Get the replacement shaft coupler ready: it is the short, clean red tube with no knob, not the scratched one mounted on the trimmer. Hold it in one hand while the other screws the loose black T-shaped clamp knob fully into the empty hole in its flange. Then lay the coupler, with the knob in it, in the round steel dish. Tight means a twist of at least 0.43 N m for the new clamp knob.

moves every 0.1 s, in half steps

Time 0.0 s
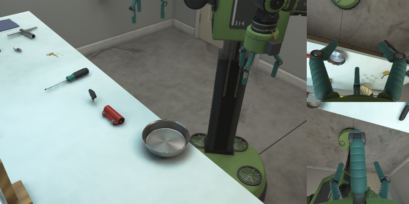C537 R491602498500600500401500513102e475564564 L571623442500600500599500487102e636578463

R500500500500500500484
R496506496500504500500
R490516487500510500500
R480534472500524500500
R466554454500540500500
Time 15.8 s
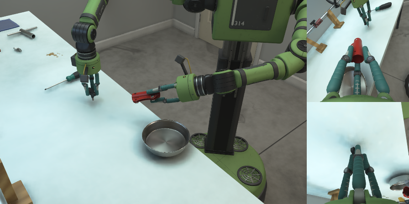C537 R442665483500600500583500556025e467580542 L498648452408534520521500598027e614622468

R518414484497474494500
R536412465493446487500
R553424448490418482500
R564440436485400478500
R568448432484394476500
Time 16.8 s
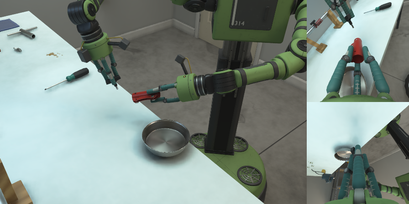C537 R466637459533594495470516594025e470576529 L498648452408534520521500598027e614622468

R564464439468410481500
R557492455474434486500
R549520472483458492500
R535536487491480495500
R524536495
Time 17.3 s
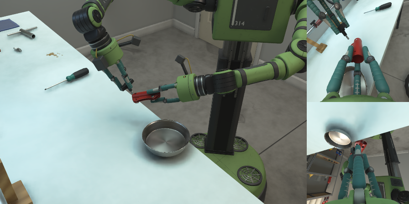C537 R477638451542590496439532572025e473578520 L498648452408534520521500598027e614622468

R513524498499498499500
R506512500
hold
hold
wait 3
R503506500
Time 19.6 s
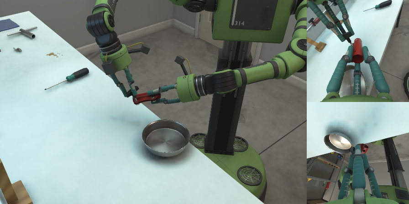C537 R480644451534593490437531572024e471578525 L498649452409536520521500598027e614621468

hold
hold
R500500503
R497494503
R494490503501500499500
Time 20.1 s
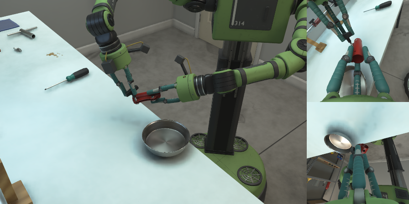C537 R480643451534593490437531572024e471577525 L498648452409535520521500598027e614621468

R493490502504498493500
R493494499505498486500
R494498494508496483500
R496500493507496484500
R497500494505496489500
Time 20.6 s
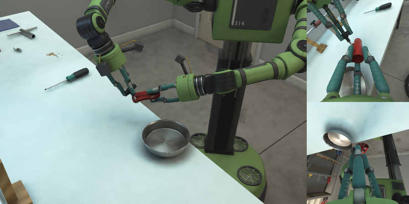C537 R478642450543590495439533572024e472579520 L498648452408534520521500598027e614622468

hold
hold
R500500500
hold
hold
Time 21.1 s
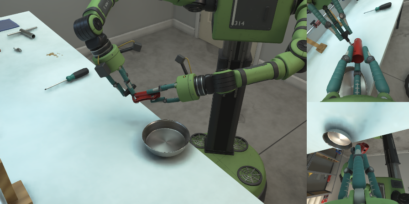C537 R478642450545589496439534572024e473580519 L498648452408534520521500598027e614622468

hold
R500500503501500499500
R502502504
R503506503
R504508501
R501508499
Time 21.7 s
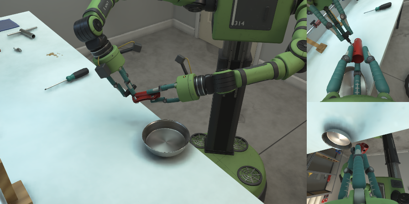C537 R478643450545589496439534572024e473580518 L498648452408534520521500598027e614622468

R499506499
R497506497499500501500
R499504499496502504500
R500504500495502509500
R504504504493504513500
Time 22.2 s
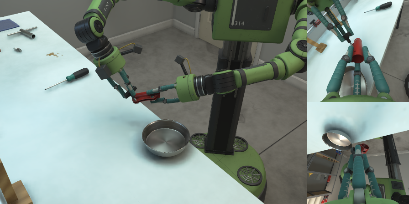C537 R478644450544590495439534572024e472580519 L498648452408535520521500598027e614622468

R507506504492504514500
R509508505493504513500
R507506504495502509500
hold
hold
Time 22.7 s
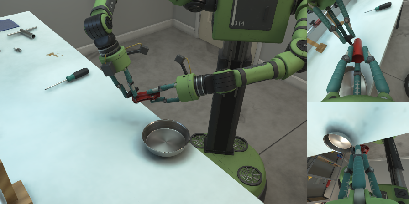C537 R480645451537592490438533571025e471579524 L498648452408535520521500598027e614622468

hold
hold
R501500501518546498500
R501498501535592495500
R503498503549628495500
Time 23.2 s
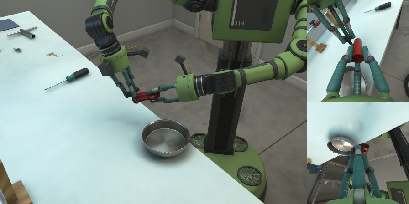C537 R480645451536593490464524590024e471577524 L498648452408535520522500598027e614622468

R504498501554636493500
R504498501554638493500
R504498498554638490500
R504498498554640490500
R504498498554640490500
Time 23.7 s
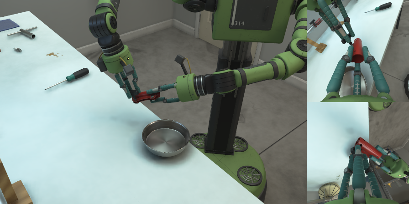C537 R481644451532594492561485578024e476569521 L498648452408535520521499598027e614622468

R503498497554640490500
R503498497554640490500
R501498496554640490500e522488471
R501500496554638490500e511502480
R498500496554638490500e501510487 Le504496496
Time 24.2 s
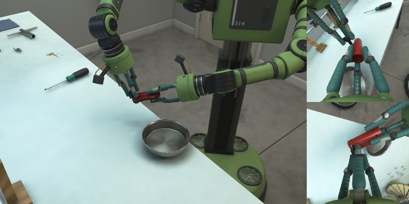C537 R482644450533594497592467479024e482564515 L498648452408535520521500598027e614621468

R498500496552640489500e497512489
R497500497552640489500e497510492
R497500497552640489500e498508493
R497500497552640489500e500506494
R497502497552640489500e497506500
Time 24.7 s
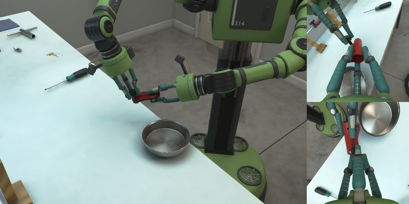C537 R481644450537593497521488403024e482566513 L498648452409535520522500598027e614620468

R496502499552640489500e496504502
R494502500552640489500e496500504
R496502502554640490500e496498507
R496502502554640490500
R497502503552640492500e502490507
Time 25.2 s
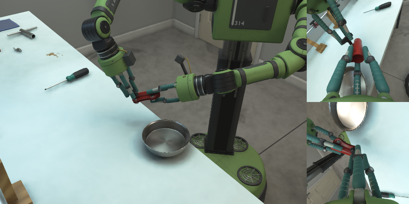C537 R480645450539592494428527436024e482566513 L498648452408535520522500598027e614621468

R497500503549632492500
R497500503534594494500
hold
hold
hold
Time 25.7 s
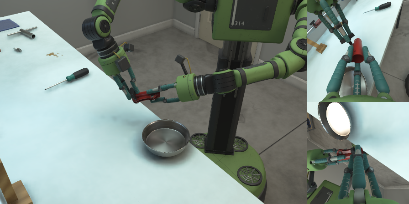C537 R480645450539592492409538485024e483564514 L498648452408535520522500598027e614621468

hold
R500500500500500500540
R500500500500500500540
R500500500500500500539
hold
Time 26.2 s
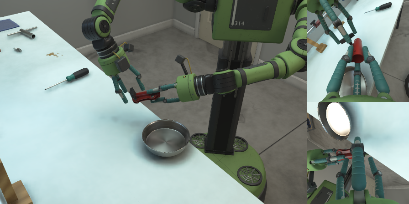C537 R480645450539592492409538485068e483564513 L498648452408534520521500598027e614621467

hold
hold
R500498500496494502500
R500496500482456505500
R501494501463414509500
R500494503451382511500
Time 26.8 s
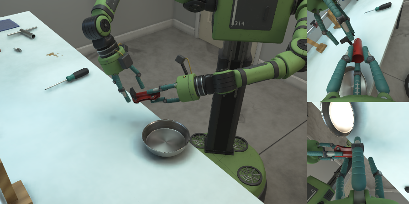C537 R480644450538592492417530453068e482565515 L498648452408534520521500598027e614621468

R500496503447370512500
R500498500445366514500
R501500501445366514500
R501500501447366512500
R501500501447366512500
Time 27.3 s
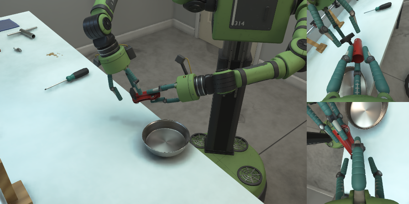C537 R480644450538592492496493400068e476570519 L498648452408534520521500598027e614621468

R501500501447364512500
R501498501445364511500
R501498501445364511500
R501498501445366511500
R503498500447366512500e486528509
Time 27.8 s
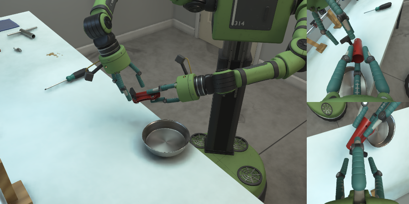C537 R480643451537592492581463453068e473576522 L498648452408534520521500598027e614621468

R501500501447366512500
R501500501447366512500
R501500501448364511500
R503498500448364511500
R501498501448364511500
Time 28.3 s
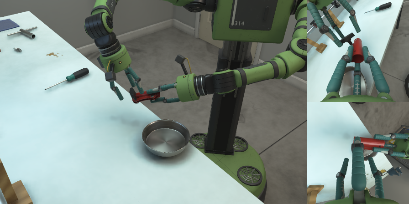C537 R481643451537593493578473556068e471580523 L498648452408534520521500598027e614621468

R501498501446364510500
R501500501446364510500
R501500501446364510500
R501500501448364511500e501496499
R503502500448364511500
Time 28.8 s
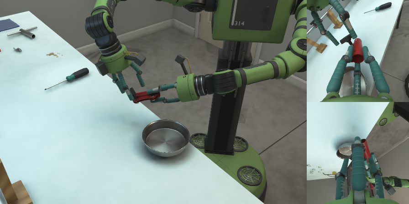C537 R481643451536593494491510599068e470583524 L498648452408534520521500598027e614621467

R504502498451372511500e503492500
R503504500465410508500
R501502501482452505460
R500500500494484500460
R500500500499496499460
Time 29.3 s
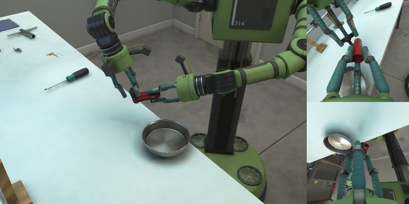C537 R481644451536593493445527579034e470582524 L498648452408534520521500598027e614621468

R500500500500500500460
R499500501500500500474
hold
R499500501503508500500
R500500500518546498500
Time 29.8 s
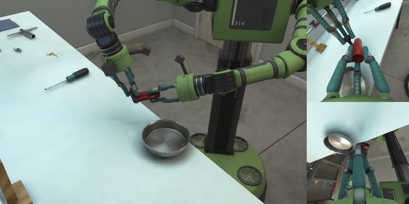C537 R481644451536593493447527580024e470582524 L498648452408535521522500598027e614621468

R501500499534590494500
R501500496547620492500
R501500496551632490500
R501500496554636490500
R498500496554638490500
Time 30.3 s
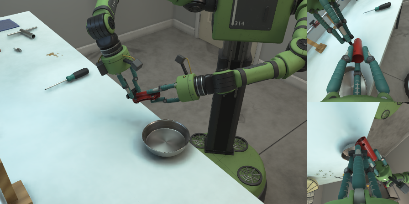C537 R481644450536593493532495595024e472578522 L498648452409535521522500598027e614621468

R498500496554636490500
R497500497552636489500
R497502497551636490500
R497502500551636490500
R497502500552636489500
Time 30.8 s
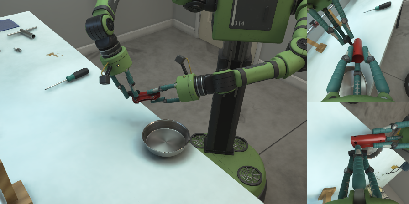C537 R481644449536593493593466516024e475572519 L498648452409535520522500598027e614620467

R497500500552638489500
R497500500552638489500
R496500502552638492500
R497502503551636490500
R497502503551636490500e517480488
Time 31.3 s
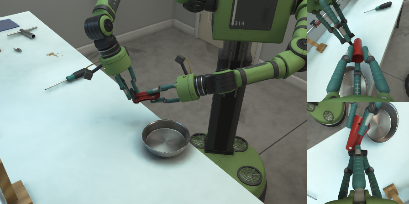C537 R480644450536593494554474420024e480566516 L498648452408535520521500598027e614621467

R499502504551636490500e508490497
R499500504551638490500e500496503
R499502504551638490500e499498504
R499500504551638490500e499498504
R500500503552638492500e499498504
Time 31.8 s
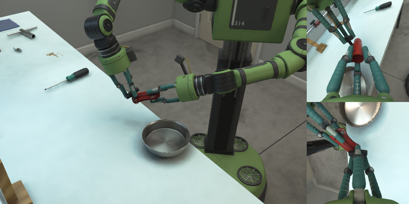C537 R480645451536593494457510410024e481565515 L498648452408535520521500598027e614621468

R502500504552638492500e499498504
R503500503552638492500e499498504
R503500503548630490500
R501500501534592494500
hold
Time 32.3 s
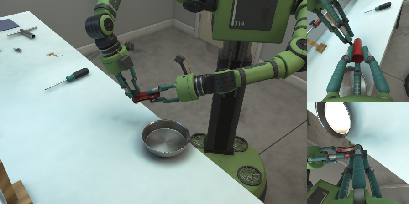C537 R481644451536593494408535483024e482563515 L498648452408535520522500598027e614621468

R499500499506516500500
R497502500
hold
hold
R499500501499500501540
R499500501499500501540
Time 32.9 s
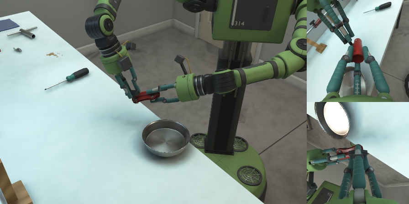C537 R481644451536593494407535487027e483563515 L497648452408535520521500598027e614621468

R500500500500500500540
R500500500500500500500
hold
hold
R500498500490476502500
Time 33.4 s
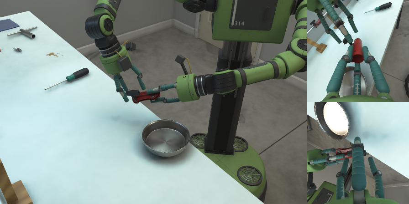C537 R480644451536593493407535487066e483563515 L498648452408534520521500598027e614621467

R500496500473432505500
R500494500459392508500
R499496499452372510500
R499498499449366510500
R500500497449364510500
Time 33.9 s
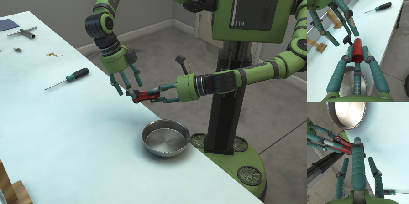C537 R480644451536593493440517422066e478567518 L498648452408534520521500598027e614621467

R500500497446364510500
R500500497446364510500
R500500500446364510500
R500500500449364510500
R501498499449364510500e483532509
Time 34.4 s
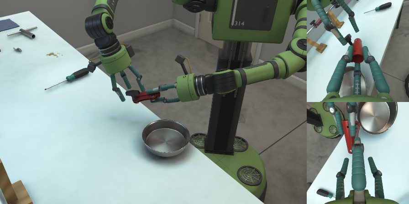C537 R480644451536593493536480409066e474573521 L498648452408534520521500598027e614621467

R500500497449364510500
R501500499446364510500
R500500500446364510500
R501498499446364510500
R500498497448364511500
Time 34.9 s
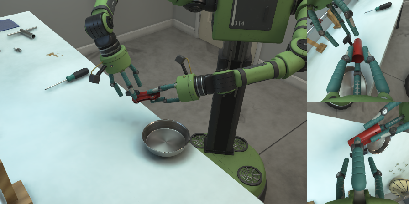C537 R480644450536593493593464494066e471579522 L498648452408534520521500598027e614621468

R500500497449364510500
R500500497449364510500
R501500499448364508500
R500500500446364510500e497504503
R500500500446364510500
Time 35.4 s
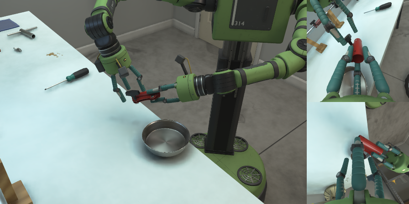C537 R480644450536593493550487585066e470582522 L498648452408534520521500598027e614621468

R501498499446364510500
R503500497448362511500e503496494
R501504499448362511500
R501504499458388509500
R501502499475432503500
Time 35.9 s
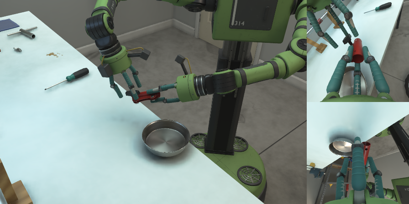C537 R481644449535593493456523586066e470582522 L498648452408534520521500598027e614621468

R500502500490470502460
R500502500497492500460
R500500500500498500460
R500500500500500500460
R500498500500500500472
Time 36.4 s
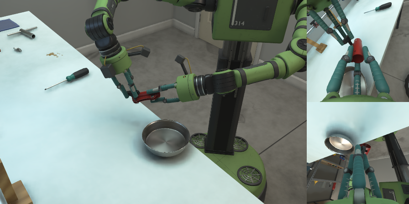C537 R481644449536593494444527579025e470582522 L498648452408534520521500598027e614621468

hold
R500500500510526498500e504488498
R499502501525568497500
R497502500541608492500
R496502502548628490500
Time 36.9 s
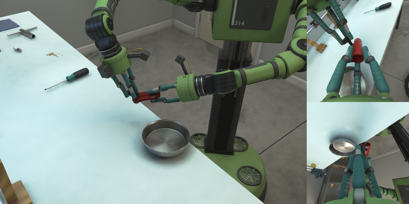C537 R480644450536593494473517595024e471580521 L498648452408534520521500598027e614621468

R496502502551634490500
R497500503552636492500
R497500503552638492500
R499500504552638492500
R499500504551636490500
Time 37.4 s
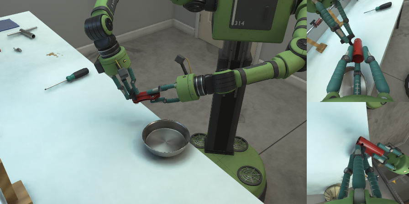C537 R480645450536593493566480572024e473575521 L498648452408535520521500598027e614621468

R499500504551636490500
R499500504552636489500
R502500504554638490500
R503500503554638490500
R503498503552638492500
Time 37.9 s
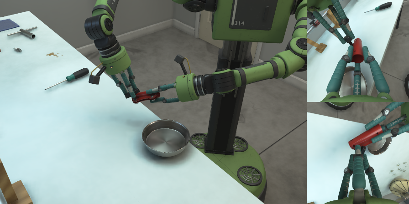C537 R480645451536593494589464473024e477569519 L497648452408535520521500598027e614620468

R504498501552636492500
R504498501552636492500e522476485
R503500500551636490500e514486491
R503500500552638489500e504496498
R501500499552638489500e500502500
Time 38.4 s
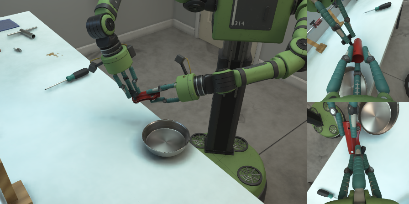C537 R481644451536593493517487402024e482564516 L498648452408535520522500598027e614621468

R503498497552638489500e499502501
R503498497551636490500e499502499
R501500496551636490500e499502499
R501500496552636489500e500504497
R501500496552638489500e504500493
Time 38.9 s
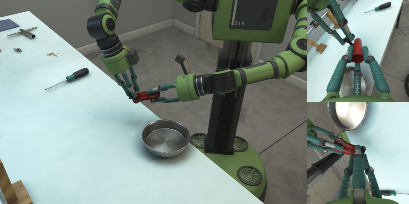C537 R482644451536593494426524437024e482564515 L498648452408535520522500598027e614621468

R500500497544614492500
R500500497527570495500
hold
hold
hold
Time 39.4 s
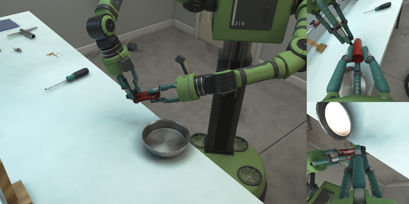C537 R482644450536593494407535486024e483563514 L498648452408535520522500598027e614621468

hold
R501500501499500499540
R501500501500500500540
R501500501500500500539
hold
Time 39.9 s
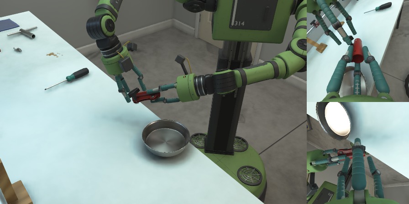C537 R482644450536593494407535486068e483563514 L498648452408534520521500598027e614621467

hold
hold
R499498499490476502500
R497496500473434505500
R496494502458394507500
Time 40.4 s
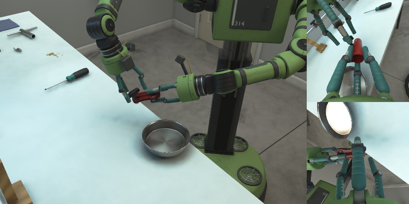C537 R481644450536593494410533472067e482564515 L498648452408534520521500598027e614621467

R497496503451372508500
R496498502449366510500
R499500501448364511500
R499500499446364510500
R500500500448364508500
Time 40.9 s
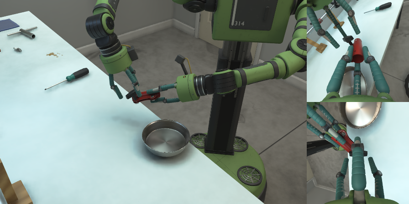C537 R481643450536593493476502403067e476570519 L498648452408534520521500598027e614621467

R499502501449364510500
R499502501448364511500e479534513
R499502501446364510500
R499500501446364510500
R499500501449364510500
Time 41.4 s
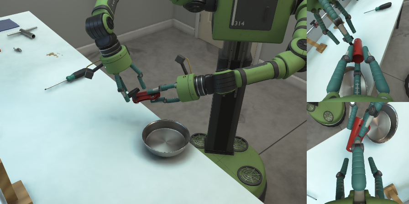C537 R480644450536593493569469435067e472577522 L498648452408534520521500598027e614621467

R499500501449364510500
R499500501449364510500
R497500500446364510500
R499500501446364510500
R499500501446364510500
